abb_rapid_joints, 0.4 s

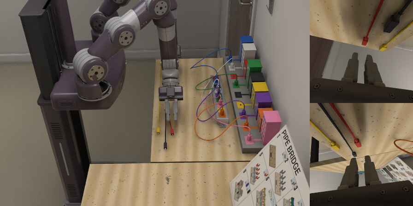R joints -31 53 -2 124 122 -50 -3, 348 -187 65, 2 -74 -67, 100 0 3, 18. L joints -13 36 30 114 101 -49 3, 348 296 62, 2 76 -65, -100 -1 -4, 18. Torso joints 692. Base. Camera 364 -1375 1049, -5 79 -61, 100 3 -5
T_ROB_R: MoveAbsJ [-30.7,53.0,-1.7,124.5,122.3,-50.2,-2.5], vmax, fine, tool0;
T_ROB_R: g_MoveTo 17.9;
T_ROB_L: MoveAbsJ [-12.6,35.6,29.8,114.2,101.3,-49.4,2.9], vmax, fine, tool0;
T_ROB_L: g_MoveTo 17.9;
Set_torso [691.7];
Set_base [0.0,0.0,0.0];

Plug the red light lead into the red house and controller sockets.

T_ROB_R: MoveAbsJ [-30.8,54.7,-1.7,123.0,123.4,-51.3,-4.1], vmax, fine, tool0;
T_ROB_L: MoveAbsJ [-12.3,36.9,29.2,113.5,102.2,-50.2,0.2], vmax, fine, tool0;
